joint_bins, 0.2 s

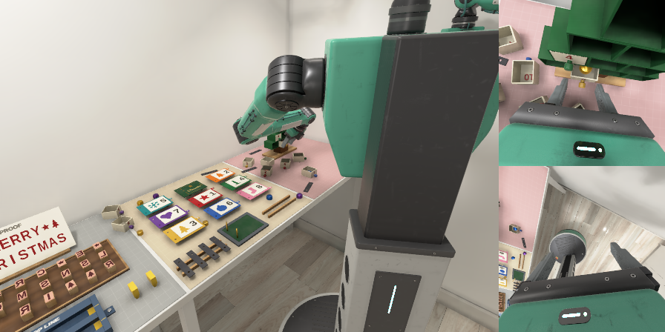R joints 129 58 -108 112 -66 98 -128, 492 -303 1244, 0 0 -100, 0 -100 0, 110. L joints 51 29 -62 78 23 -93 96, 713 296 851, 31 46 -83, 83 -56 -1, 55. Torso joints 699. Base. Camera -631 201 1366, 88 20 -43, 20 -98 -6

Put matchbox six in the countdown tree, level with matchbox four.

128 127 128 128 128 128 128 255 128 128 122 133 124 126 136 127 128 128 128 128
